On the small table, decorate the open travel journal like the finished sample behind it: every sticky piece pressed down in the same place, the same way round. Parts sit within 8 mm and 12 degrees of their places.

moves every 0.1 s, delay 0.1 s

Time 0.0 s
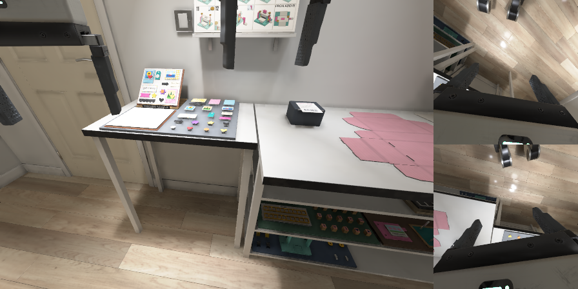C532 R520506317500600500404500472110e579472280 L450520303500600500404500472110e408478246 E484532

hold
R500498500 L500498500
R500494500e500494500 L500494500e500494500
R500489500e500488500 L500489500e500488500
R500483500e500482500 L500483500e500482500
R500478500e500480500 L500478500e500480500
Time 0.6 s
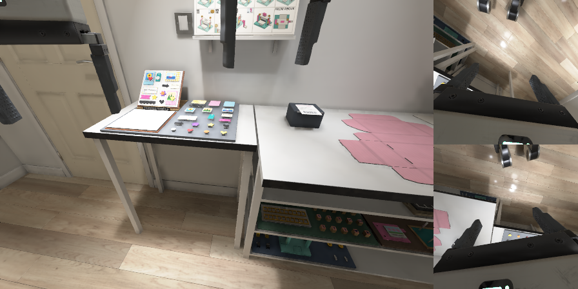C532 R520506317500600500404500472110e578473280 L450520303500600500404500472110e408479246 E484532

R500474500e498478500 L500474500e501478500
R500475500e498478500 L500475500e501478500
R500478500e500479500 L500477500e500478500
R500479500e500479500 L500479500e500479500
R500479500e500479500 L500480500e500479500
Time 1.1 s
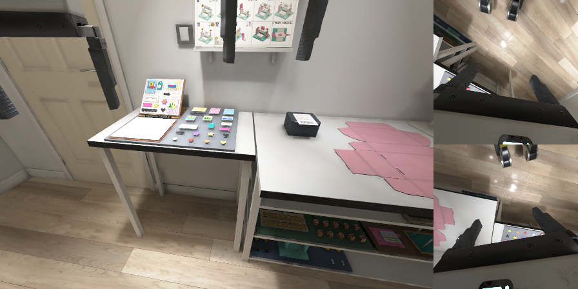C532 R520504317500600500404500472110e578473280 L450518303500600500404500472110e408479246 E484532

R500480500e500479500 L500481500e500479500
R500480500e500479500 L500480500e500479500
R500479500e500479500 L500479500e500479500
R500478500e500479500 L500478500e500479500
R500480500e500479500 L500480500e499479500
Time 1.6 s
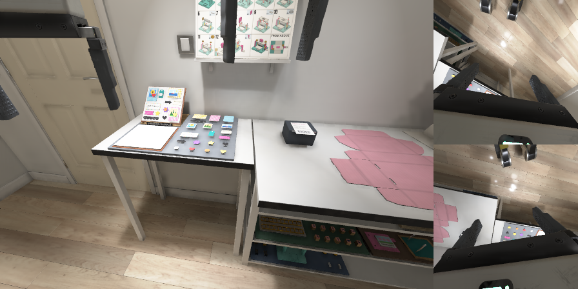C532 R520504317500600500404500472110e578473280 L450518303500600500404500472110e408479246 E484532

R500480500e500479500 L500479500e500479500
R500480500e500479500 L500480500e500479500
R500479500e500479500 L500479500e500479500
R500479500e500479500 L500479500e500479500
R500479500e500479501 L500480500e500480500
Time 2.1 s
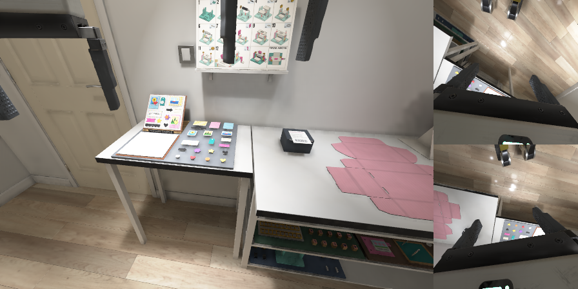C532 R520504317500600500404500472110e578473280 L450518303500600500404500472110e408479246 E484532

R500480500e500480501 L500481500e499480500
R500484500e502480500 L500483500e499480500
R500489500e502483500 L500488500e498483500
R500494500e502491500 L500494500e499491500
hold
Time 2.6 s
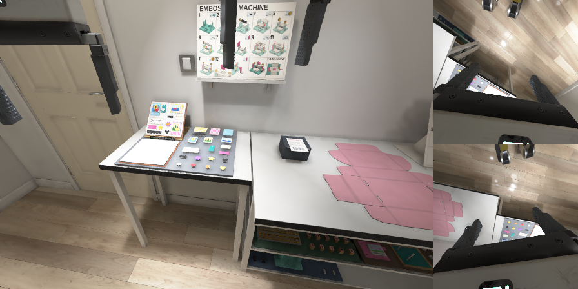C532 R520506317500600500404500472110e578472280 L450520303500600500404500472110e408478246 E484532

hold
hold
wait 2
B503500505
B510500516
B520501531
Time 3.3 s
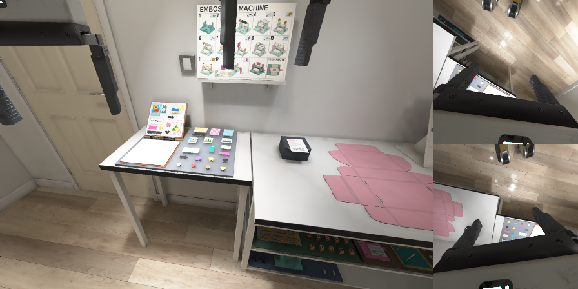C532 R520506317500600500404500472110e578472280 L450520303500600500404500472110e408478246 E484532

L498501502 B530501545
B537502557
R498500501 B543502566
L499500499 B546503572
B547503574
